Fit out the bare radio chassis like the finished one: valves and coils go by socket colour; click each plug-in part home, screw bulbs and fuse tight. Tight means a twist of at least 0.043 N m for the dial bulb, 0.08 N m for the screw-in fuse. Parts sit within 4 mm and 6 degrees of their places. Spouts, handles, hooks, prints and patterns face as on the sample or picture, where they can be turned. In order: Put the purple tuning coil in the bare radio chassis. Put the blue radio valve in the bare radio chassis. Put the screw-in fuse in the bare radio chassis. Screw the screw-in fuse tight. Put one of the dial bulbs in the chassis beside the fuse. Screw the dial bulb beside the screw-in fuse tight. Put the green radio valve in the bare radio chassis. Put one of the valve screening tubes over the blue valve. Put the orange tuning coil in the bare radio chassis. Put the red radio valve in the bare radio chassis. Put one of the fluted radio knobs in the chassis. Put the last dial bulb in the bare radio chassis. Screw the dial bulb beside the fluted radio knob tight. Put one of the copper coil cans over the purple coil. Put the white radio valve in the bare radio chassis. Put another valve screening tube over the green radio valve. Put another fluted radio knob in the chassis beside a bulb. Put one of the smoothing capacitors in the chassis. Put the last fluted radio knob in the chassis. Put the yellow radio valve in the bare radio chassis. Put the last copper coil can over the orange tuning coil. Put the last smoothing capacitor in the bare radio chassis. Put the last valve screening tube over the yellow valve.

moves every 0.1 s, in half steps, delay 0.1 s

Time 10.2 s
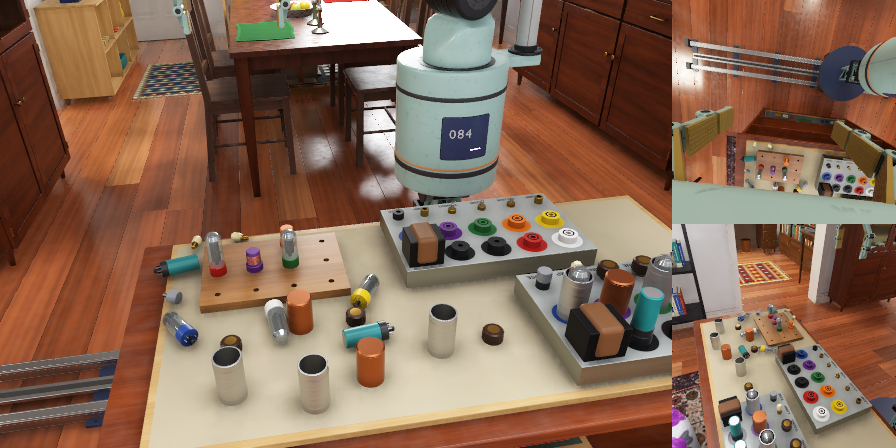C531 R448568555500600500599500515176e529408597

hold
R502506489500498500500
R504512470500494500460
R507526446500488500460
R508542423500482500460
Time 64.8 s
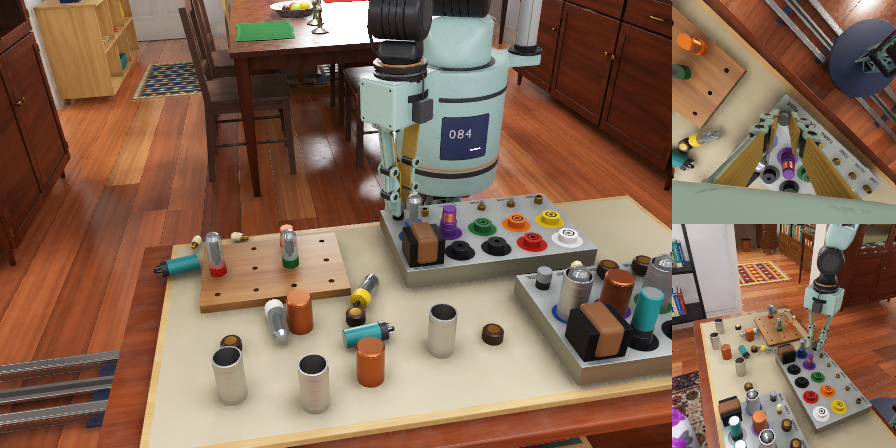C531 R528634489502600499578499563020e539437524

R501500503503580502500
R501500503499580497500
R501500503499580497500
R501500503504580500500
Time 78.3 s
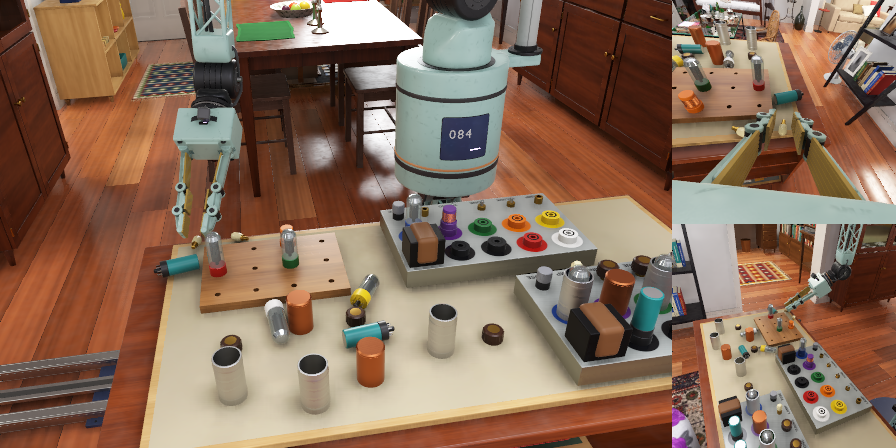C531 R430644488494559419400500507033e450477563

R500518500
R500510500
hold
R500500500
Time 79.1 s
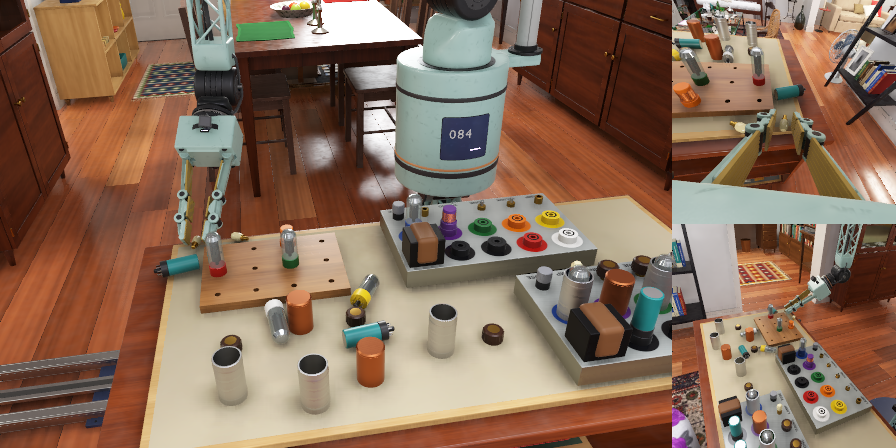C531 R430647488494559419400500507026e448480562

hold
hold
hold
hold
R500490500501494503500
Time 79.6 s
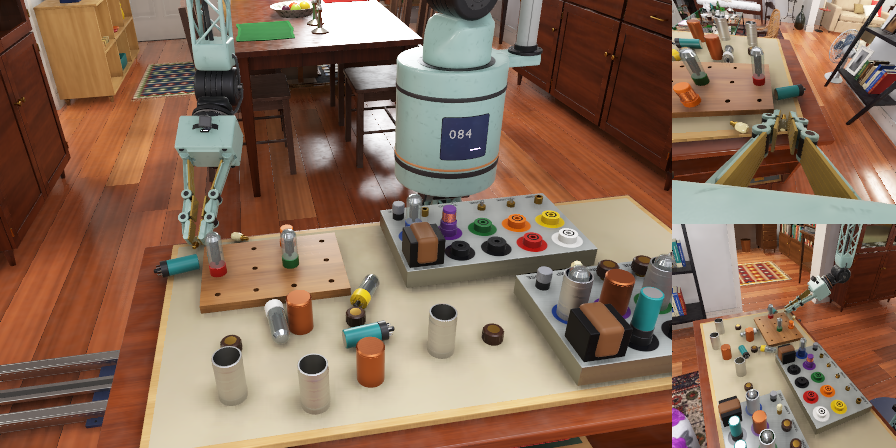C531 R430647488494559419400500507015e448480562

R502478501500488507500
R504470500502480513500
R507470500500474519500
R512472500499470521500
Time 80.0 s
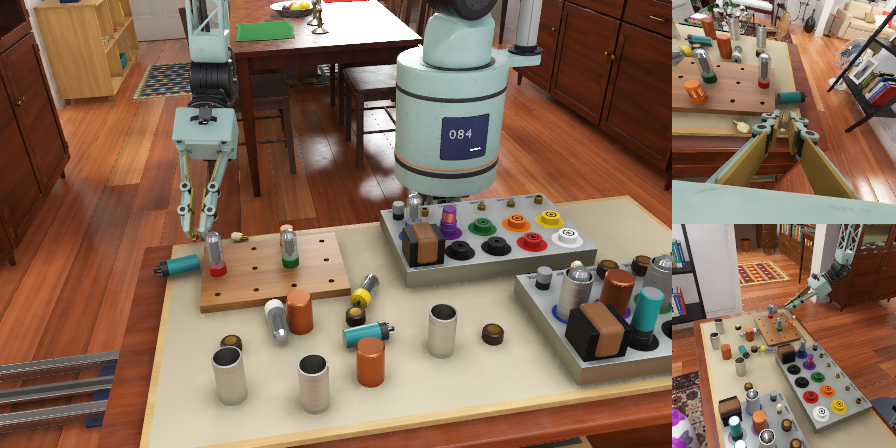C531 R431642488498559419400492496015e450477564

R518472501499468521500
R523476500499468521500
R526480499498468520500
R529484499498468520500
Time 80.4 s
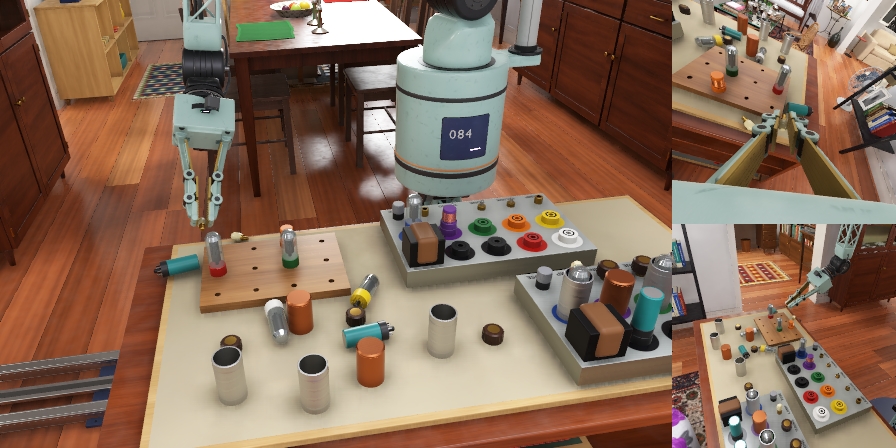C531 R435637488507559420407476473015e452472567

R531484500497468521500
R532488501497468521500
R532492501497468521500
R532494501495468520500
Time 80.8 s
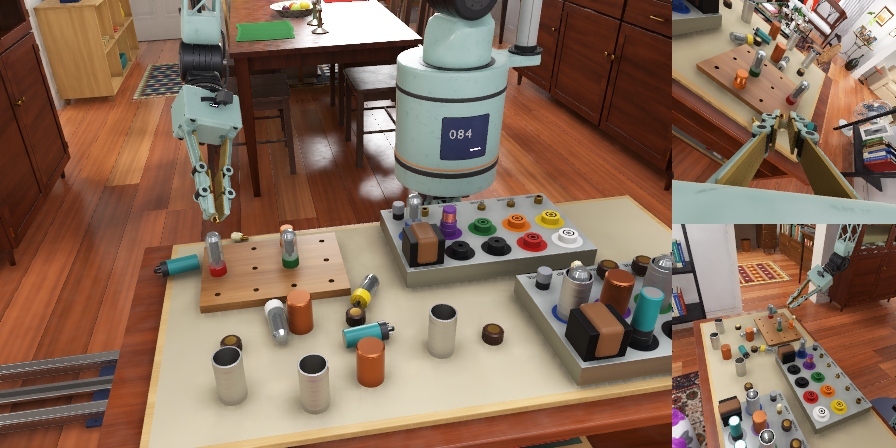C531 R442634488516560421421460453015e454469567

R533496499496468519500
R533496499496468519500
R535496500495468520500
R534496502493468519500
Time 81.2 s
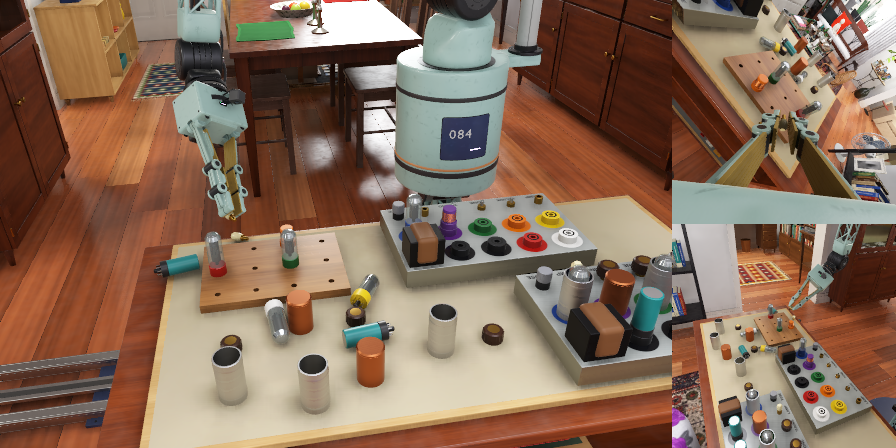C531 R449633488525560424442447438015e455468566

R534498502493468519500
R532498501493468519500
R534496502493468519500
R534496502493468519500
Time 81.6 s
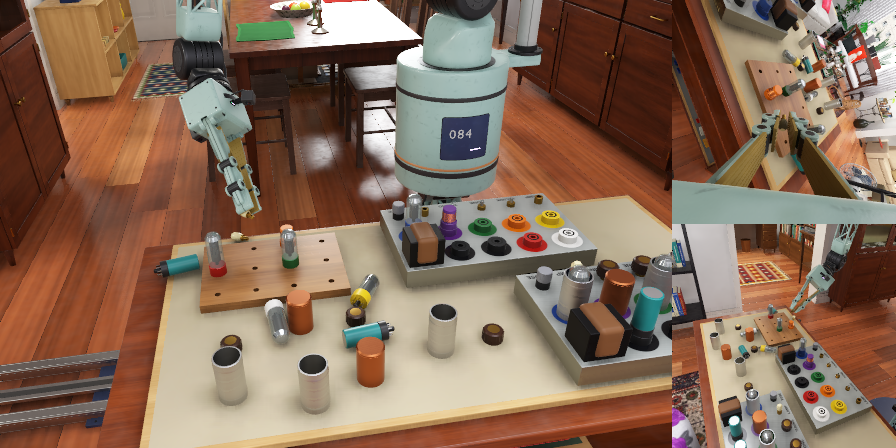C531 R456632488533561428467436431015e457467564

R533496499491468518500
R533496499491468518500
R534496502491468518500
R534496502491468518500
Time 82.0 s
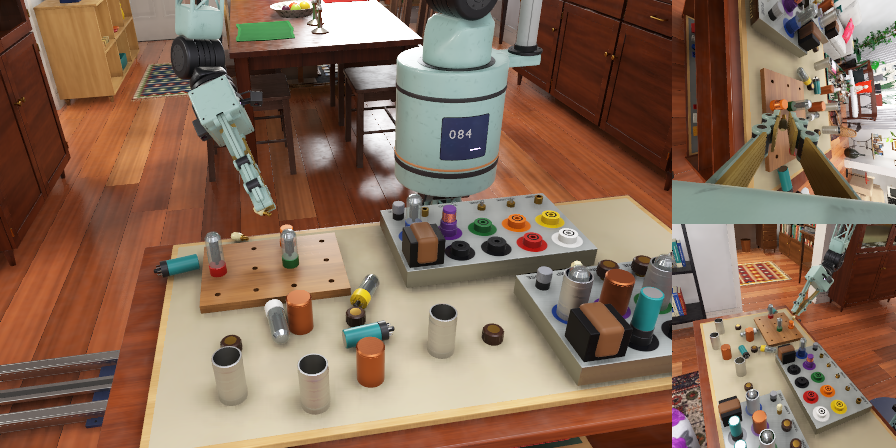C531 R464631489541562433495428430015e459466562

R532498501490468517500
R533498499490468517500
R535496500490468517500
R534496502490468517500
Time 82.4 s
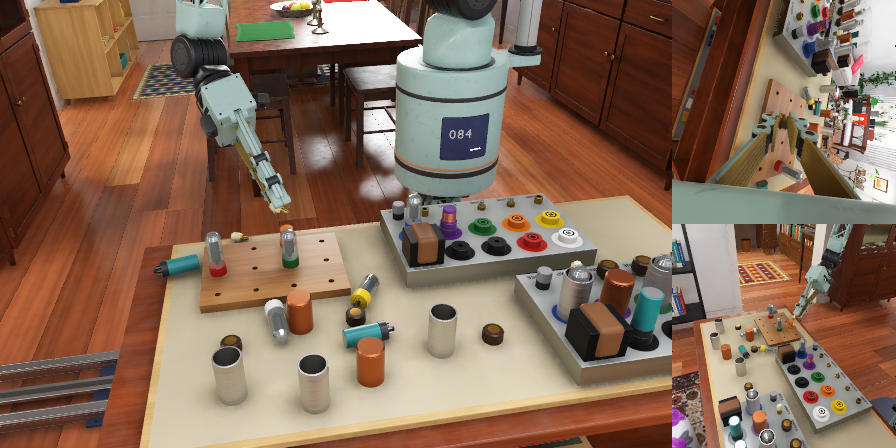C531 R471630489547563439521424438015e462465559

R532496501489468514500
R532496501489466514500
R533496499488466516500
R532496501488468516500
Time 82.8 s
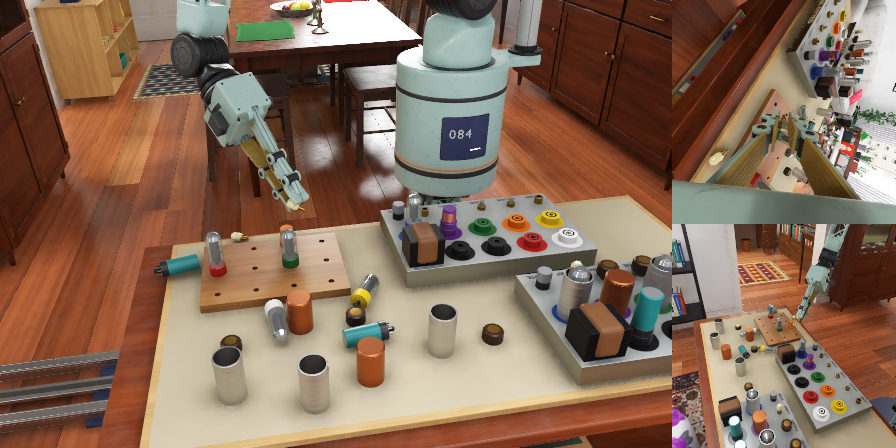C531 R479630489554565446545424453015e465463555

R534496502488468516500
R534496502487468513500
R531496500488470512500
R519498500493482508500
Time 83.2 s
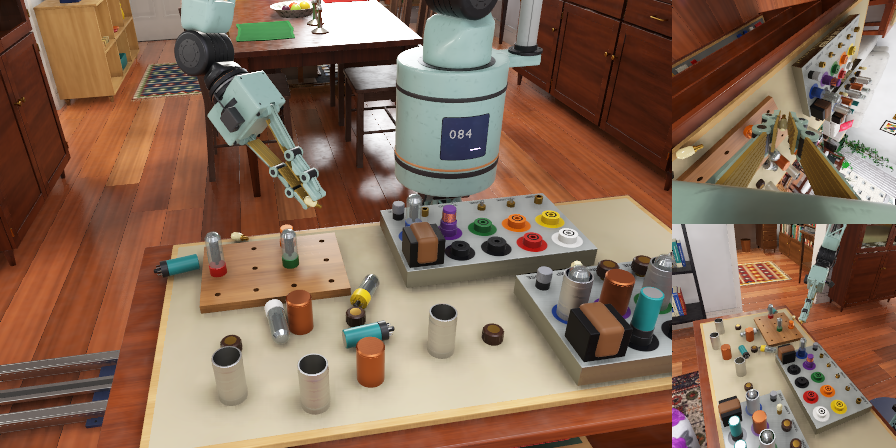C531 R486629489558566453563427474015e469461552

R507500500
hold
hold
R513498501494486506500
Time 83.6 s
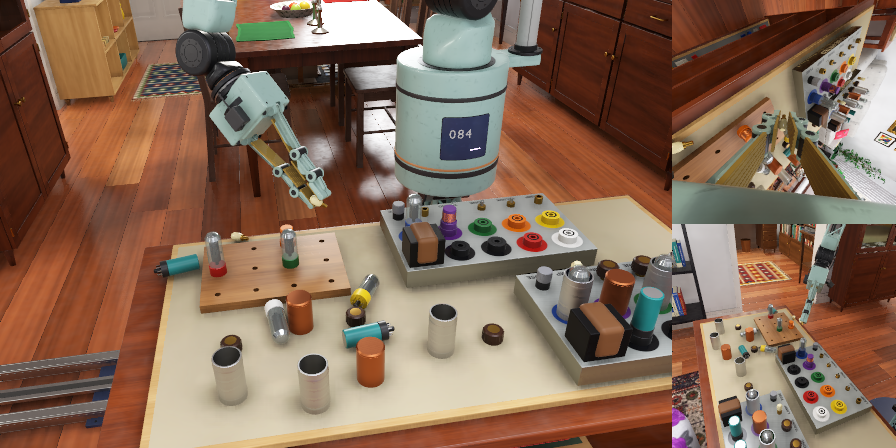C531 R488629489559567455566428479015e471461550

R528498500488472512500
R535498500486466515500
R534496502486466512500
R532496501486468512500
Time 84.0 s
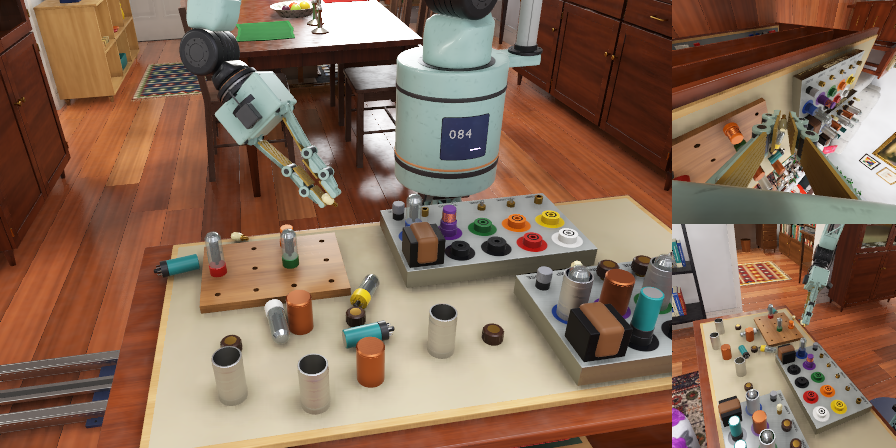C531 R493628489562568461574433499015e474460548

R532496501486468512500
R535496500487466511500
R533496499487466511500
R532496501487466511500
